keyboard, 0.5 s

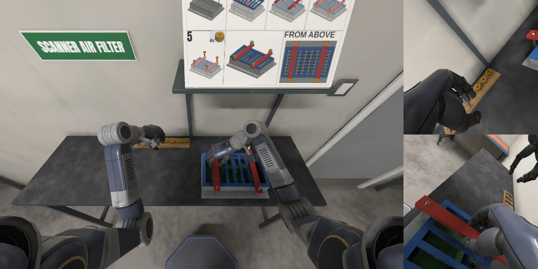R 79 584 328, -2 100 -6, -100 -2 -4, 21, tips 15 44 124, 21 80 125, 4 80 125, -12 80 121, -28 77 109. L -193 512 389, 3 100 6, -35 7 -93, 26, tips 15 -27 124, 21 -67 125, 4 -68 125, -12 -68 122, -27 -70 109. Base. Head 0 49. Camera 685, 0 75 66, 100 0 0

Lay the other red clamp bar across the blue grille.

R> a1 f11 x15 thumb -1 -1 1 ring -1 -1 0
